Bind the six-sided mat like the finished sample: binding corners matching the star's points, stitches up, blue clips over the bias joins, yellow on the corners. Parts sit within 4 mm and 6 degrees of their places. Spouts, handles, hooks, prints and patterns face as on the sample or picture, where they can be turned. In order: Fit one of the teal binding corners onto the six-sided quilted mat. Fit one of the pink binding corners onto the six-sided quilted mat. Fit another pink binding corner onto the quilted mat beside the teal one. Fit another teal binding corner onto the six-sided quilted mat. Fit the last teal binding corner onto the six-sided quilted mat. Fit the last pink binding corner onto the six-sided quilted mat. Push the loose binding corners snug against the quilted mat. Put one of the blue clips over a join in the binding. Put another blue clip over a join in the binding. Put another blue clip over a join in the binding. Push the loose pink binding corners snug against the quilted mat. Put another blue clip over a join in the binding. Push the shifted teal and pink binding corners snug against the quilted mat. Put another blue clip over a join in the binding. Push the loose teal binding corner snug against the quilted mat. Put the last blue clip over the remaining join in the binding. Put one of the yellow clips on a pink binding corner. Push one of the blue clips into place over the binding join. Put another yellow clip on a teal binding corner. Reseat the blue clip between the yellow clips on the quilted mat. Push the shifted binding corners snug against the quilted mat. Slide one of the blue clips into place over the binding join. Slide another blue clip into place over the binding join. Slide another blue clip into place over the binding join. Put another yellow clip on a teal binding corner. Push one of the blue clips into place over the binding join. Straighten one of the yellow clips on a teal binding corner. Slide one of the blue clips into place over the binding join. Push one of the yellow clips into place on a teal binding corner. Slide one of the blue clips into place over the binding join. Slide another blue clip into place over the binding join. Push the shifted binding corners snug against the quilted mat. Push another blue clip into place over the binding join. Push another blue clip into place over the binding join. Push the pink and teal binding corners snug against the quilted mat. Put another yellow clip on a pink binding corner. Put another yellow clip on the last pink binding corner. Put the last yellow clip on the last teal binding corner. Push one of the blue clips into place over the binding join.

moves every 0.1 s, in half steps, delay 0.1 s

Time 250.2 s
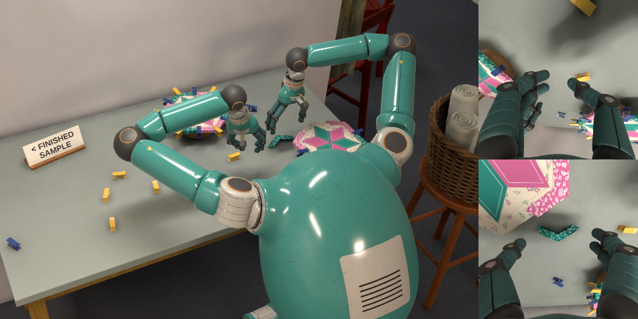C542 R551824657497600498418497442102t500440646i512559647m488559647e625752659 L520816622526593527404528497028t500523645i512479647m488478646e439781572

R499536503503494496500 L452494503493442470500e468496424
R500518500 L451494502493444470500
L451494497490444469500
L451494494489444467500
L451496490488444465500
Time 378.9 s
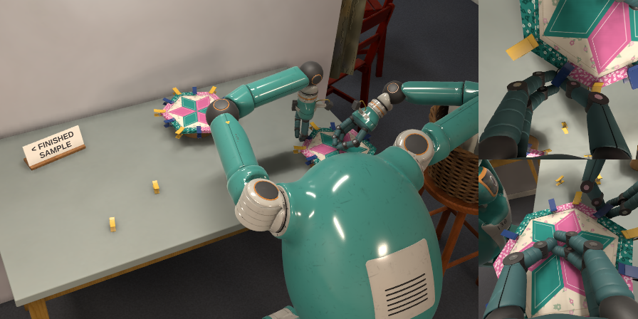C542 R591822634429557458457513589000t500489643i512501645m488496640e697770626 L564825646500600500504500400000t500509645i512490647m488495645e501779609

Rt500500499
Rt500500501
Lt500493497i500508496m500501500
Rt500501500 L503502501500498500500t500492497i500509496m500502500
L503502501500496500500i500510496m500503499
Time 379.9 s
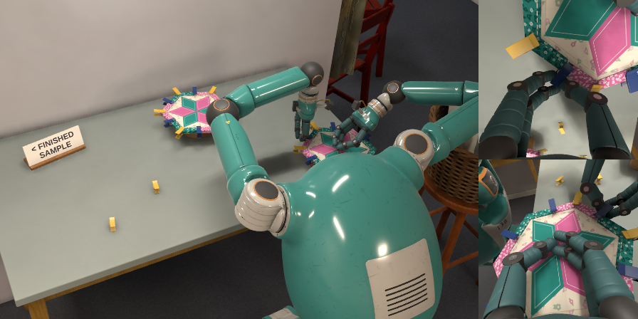C542 R591822634429557458457513589000t500488643i512501645m488496640e697770626 L565825646499600500510500400000t500508645i512489647m488497644e502779609

hold
hold
hold
L505500502498498501500
L507500501498496501500
L510500497500494500500
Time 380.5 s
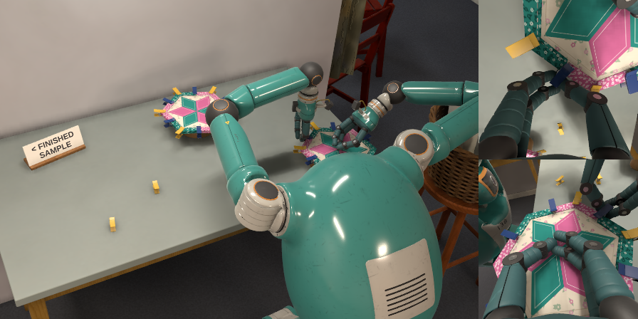C542 R591822634429557458457513589000t500488643i512501645m488496640e697770626 L565825646500600500511500401000t500507645i512489648m488497644e501779609

L512500496500492500500
Rm500512507 L512500496500492500500
L512502496497494499500
R505524497 L510502497497498499500
hold
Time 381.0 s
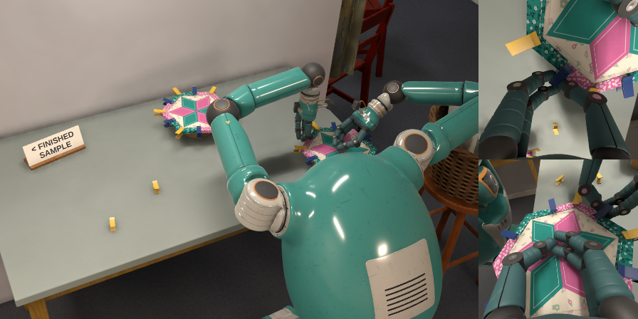C542 R591823634429557458457513589000t500488643i512501645m488495640e697770626 L566825645500600500518500402000t500506645i512488648m488497644e502779609

hold
hold
hold
L514502497t500494497i500514494m500503499
L519502494t500493497i500515494m500504499
hold
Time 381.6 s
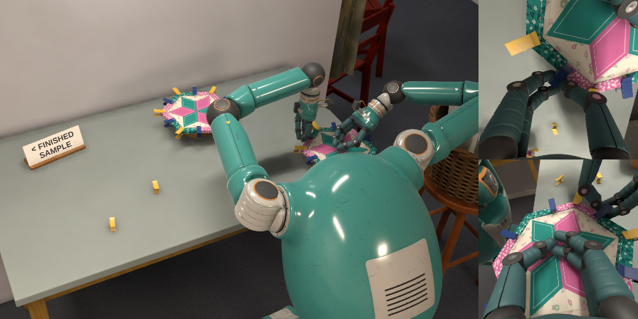C542 R591823634430557458457513589000t500488643i512501645m488495639e697770626 L566825645499600500518500402000t500506645i512488648m488497644e502779609

Rt500501500 Lt500493497
Lm500504498
Rt500501500m500514508 L516502496
hold
hold
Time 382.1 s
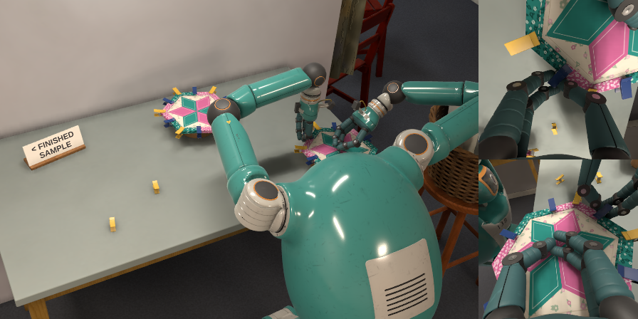C542 R591823634430557458457513589000t500487643i512501645m488494639e697770626 L566825645499600500518500402000t500505645i512488648m488497644e502778609

Li500517493
hold
hold
hold
hold
hold
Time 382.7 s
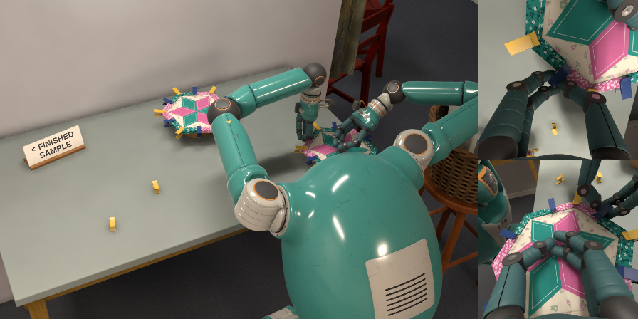C542 R591823634430557458457513589000t500487643i512501645m488494639e697770626 L566825645499600500518500402000t500505645i512488648m488497644e502778609

hold
hold
hold
hold
hold
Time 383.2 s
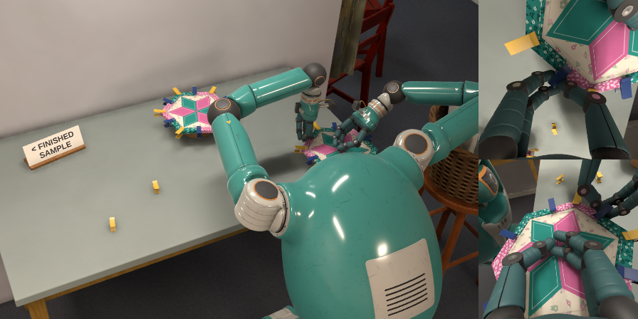C542 R591823634430557458457513589000t500487643i512501645m488494639e697770626 L566825645499600500518500402000t500505645i512488648m488497644e502778609

hold
hold
hold
hold
hold
hold
Lt500494497i500518492
hold
hold
hold
hold
hold
hold
hold
hold
hold
hold
hold
hold
hold
L513502495
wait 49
R504496498 L506502499
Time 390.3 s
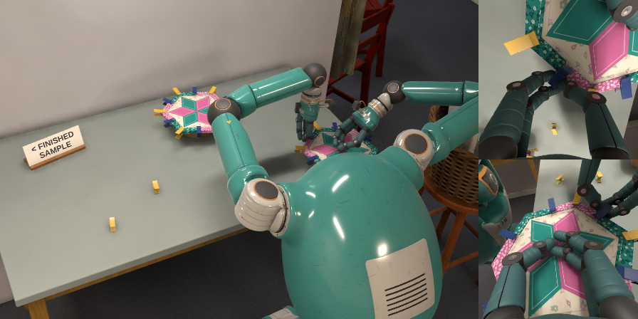C542 R591823634430557458457513589000t500487643i512501645m488494638e697770626 L567825645499600500518500402000t500505645i512488648m488497644e502778609

R504474498 L501502502
R499472498
Rt500510496i500493497m500496498 L498502501
Rt500521489i500486492m500484491 L495502503
Rt500495502i500503501m500501501 L491502505
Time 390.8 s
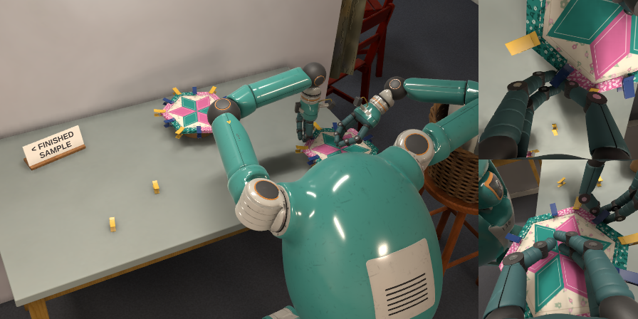C542 R592819634430558457456513589000t500492642i512500645m488505645e698770625 L567825645500600500517500401000t500507645i512490647m488498644e502779609

Rt500492504i500505502 L488500507
L488500507
Rt500496502m500503501
Rt500500501m500500501 L496502502
Rt500501500m500499500
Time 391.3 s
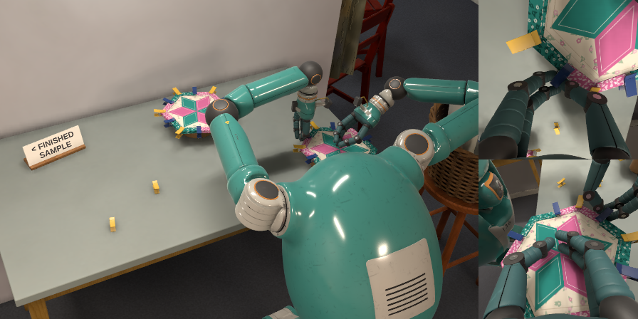C542 R592819634430557457456513589002t500486645i512504646m488507647e698770625 L564825646500600499517499401000t500507645i512490647m488498644e501779609

Rt500502500
Rt500503500m500498499
Rt500503500
Rt500503500 L499500498
Rt500504500m500499500 L498500496
hold
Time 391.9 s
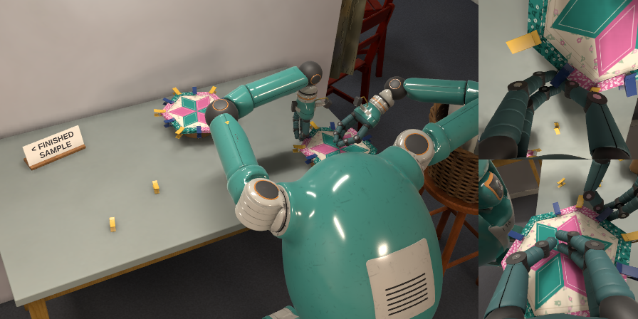C542 R592819634430557457456513589000t500490645i512504646m488505647e698770625 L564825646500600500517500401000t500507645i512490647m488498644e500779609

Rt500504500m500499500
Rt500509495i500492496m500491496
Rt500519489i500484492m500484492
R502506499t500525484i500479488m500479488 L502502499
R503516496t500518490i500485492m500485492 L504502498
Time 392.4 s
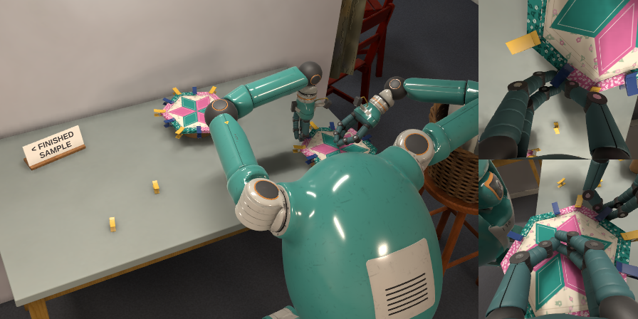C542 R592819634430557457456513589000t500496643i512501645m488501645e698770625 L564825646500600500517500401000t500507645i512490647m488498644e500779609

R504526495t500510494i500491495m500491495 L507502496
R504532498t500503498i500496498m500496498 L511500494
R502530499t500497501i500501501m500502501 L511500494
Rt500497501i500502501m500504503 L510500497
L509500500
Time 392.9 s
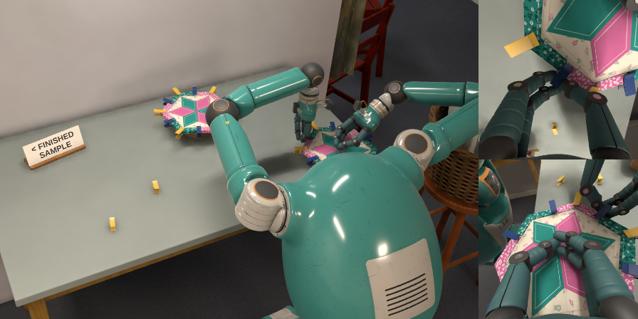C542 R591822634429556458457512589000t500494644i512501645m488498642e698770625 L566825645500600500517500402000t500507645i512490647m488498644e501779609

Rt500499500m500506504
hold
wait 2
R507526496m500507504 L502500504500502500500
Ri500499500 L503500505500504500500
Rt500499500 L506500506500506500500
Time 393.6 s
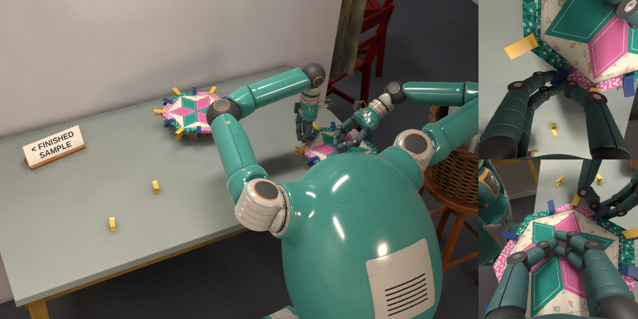C542 R591822634429556458457512589000t500492644i512502646m488498642e698770625 L566825645500600500516500401000t500507645i512490647m488498644e502779609

L506500506
L506500506498504501500
Rm500508505
hold
hold
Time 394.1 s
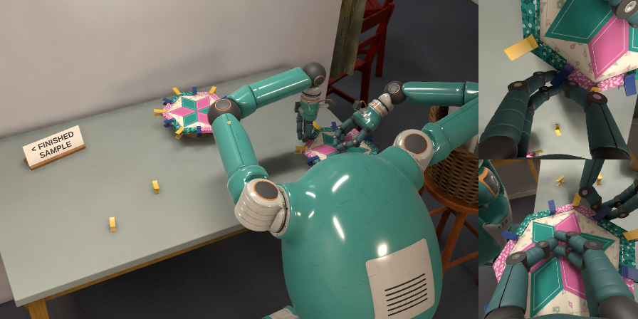C542 R591822634429556458457512589000t500491644i512502646m488498641e698770626 L567825645500600500513500401000t500507645i512491647m488498644e503779609

hold
Lt500492497
Rt500499500 Lt500496499i500508497m500501500
L501500502t500501500i500499500m500499500
L499500503t500502500i500498500m500498500
R507522496 L496502505t500503500i500497500m500497500
R507504496 L489502508t500504500i500496500m500496500
R510484497 L482500512t500509499i500491499m500490501
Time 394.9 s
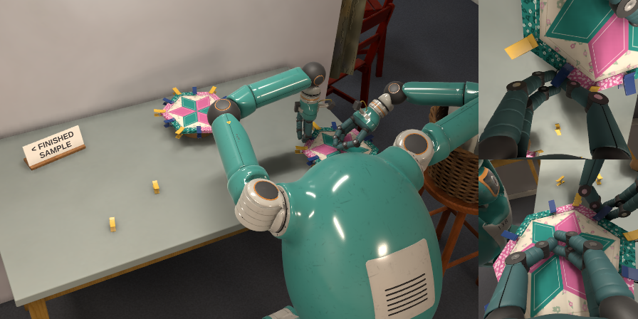C542 R591822633429557458457513589000t500491644i512502646m488499642e698770625 L566825646500600499513499401001t500510646i512488647m488496644e502779609

R515472506 L472492515t500513499i500486499m500485502
R517466511t500505498i500496498m500499499 L467480518t500510500i500491500m500486502
R516472509t500515492i500489494m500489494 L467462515t500506500i500496500m500490502
R510478506t500524486i500482489m500481489 L474450514m500494501e491464491
R505488502t500520489i500484491m500484492 L484456509e497462495
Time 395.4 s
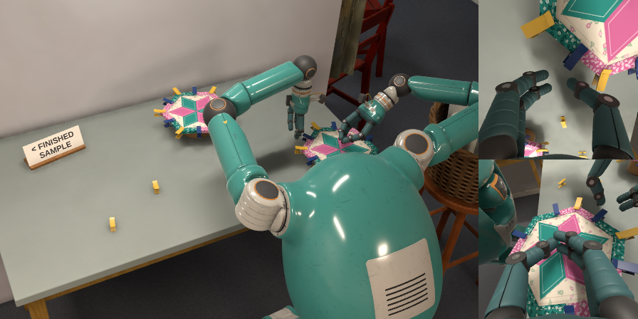C542 R595816635430557458457513589000t500493643i512500645m488503645e700771622 L559821649500600499513499401026t500522645i512477647m488481646e499777608

Rt500511494i500490495m500491496 L489470506e499470494
Rt500504498i500495498m500496499 L495486503
Rt500498501i500501500m500501501 L498496501
Rt500495502i500503501m500504502
hold
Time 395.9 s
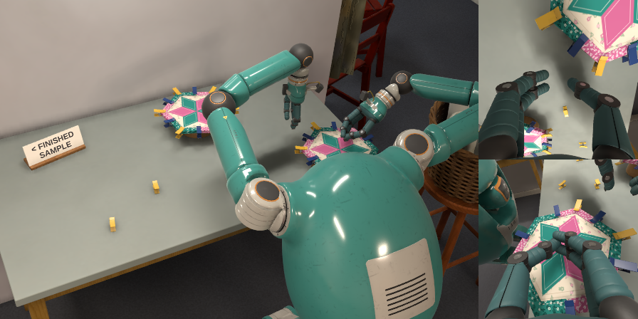C542 R596814635430557457456513589000t500494642i512501645m488502645e700771621 L556814651500600499513499401028t500523645i512478647m488478647e498771607

hold
hold
Rt500502499i500498499m500498499 B493500500
Rt500512494i500490495m500489495 B479500500
Rt500521487i500483490m500481490 B464501500
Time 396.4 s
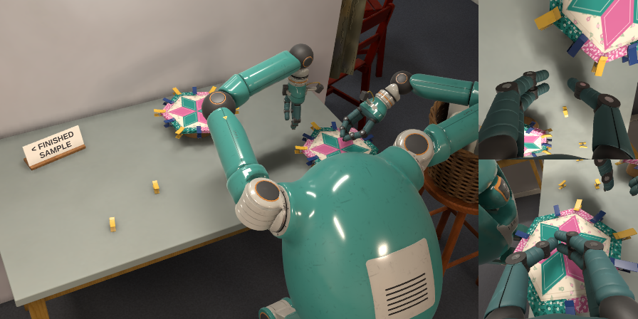C542 R596815634430557457456513589000t500492643i512502646m488504646e702771618 L557815650500600499513499401028t500523645i512478647m488478647e500771604

B451501500
Rt500512493i500490495m500490495 B444501499
Rt500504498i500495498m500496498 B442501499
Rt500498501i500500501m500501501 B447500500
Rt500494503i500504502m500504502 B455500500
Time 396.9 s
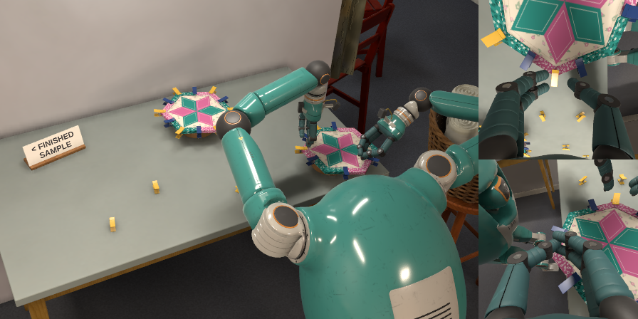C542 R609814609430557458456513589000t500495641i512500645m488500644e714771592 L569814624499600499513499401028t500523645i512478647m488478647e512771578

Rt500495501 B468500500
Rt500496501 B483500500
R497502506i500501500
Rt500511496i500492496m500492496
Rt500521489i500484491m500484491
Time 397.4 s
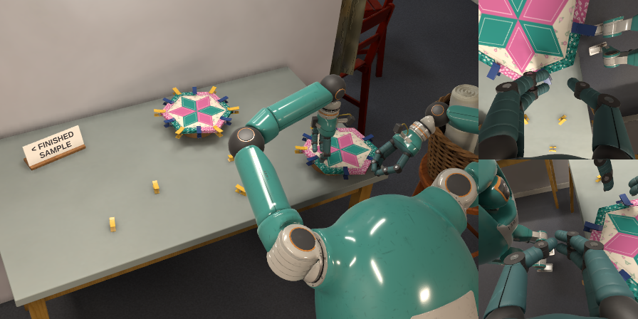C542 R614814598430557458457513589000t500490643i512503646m488503646e718771585 L575814614499600499513499401028t500523645i512478647m488478647e516771570

Rt500495502i500503501m500503501
Rt500495503
hold
Rt500497502
Rt500500501
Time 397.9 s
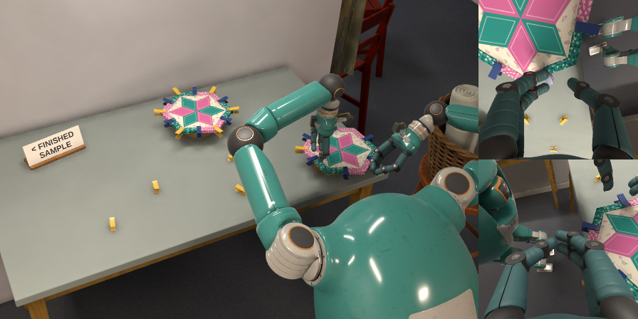C542 R614814599430557457456513589000t500490644i512504646m488505646e718771585 L574814614500600499513499401028t500523645i512478647m488478647e516771571

Rt500502500m500500501
Rt500502500m500499500
Rt500501500i500502500m500502500 Lt500499500m500501500
R501498502500502496500t500491500i500512500m500512499 L502498504500500496500t500495500i500505500m500505500
R503498505500504491500t500482501i500520500m500521500 L507492508501500488500
R506496511498510480500t500475500i500526500m500522500 L516490516499500473500t500495500i500505500m500505500
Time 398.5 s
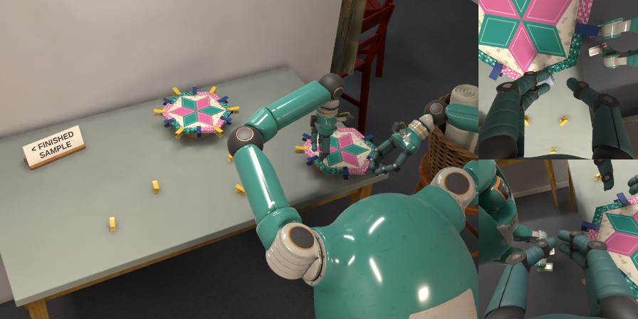C542 R614814599431559458458514590012t500484645i512513646m488513646e718771585 L575813615503600499513499401021t500520645i512481647m488481647e516771570

R509490516496516468500t500473500i500529500m500526500 L526490527498502458500t500495500i500505500m500505500
R511488521495524457500t500472500i500530500m500529500 L532494537497502445500t500495500i500505500m500505500
R513488527496532450500t500472500i500530500m500532500 L540498544499502435500t500495500i500505500m500505500
R514492531498536446500t500472500i500529500m500531500 L544506547499502430500t500495500i500505500m500505500
R516498530503540446500t500473499i500527499m500528499 L545512546499502430500t500495500i500505500m500505500
